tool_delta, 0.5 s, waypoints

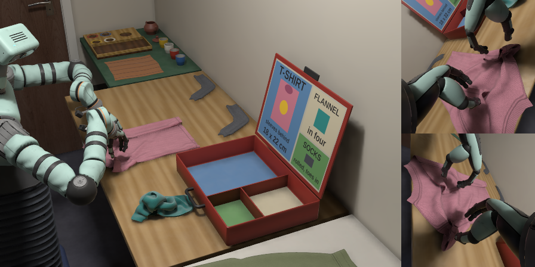R -324 1033 1619, -3 100 -4, 49 5 87, 41, tips 13 12 105, 17 65 105, 3 66 105. L -369 1032 1731, -8 100 0, -100 -8 -1, 34, tips 13 -16 105, 18 -63 105, 3 -63 105. Base. Camera 1882, -1 51 86, 100 2 0

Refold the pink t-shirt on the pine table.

R484517492500498435500t500499500i500500500m500500500 L384511454500499513499t500500500i500500500m500500500
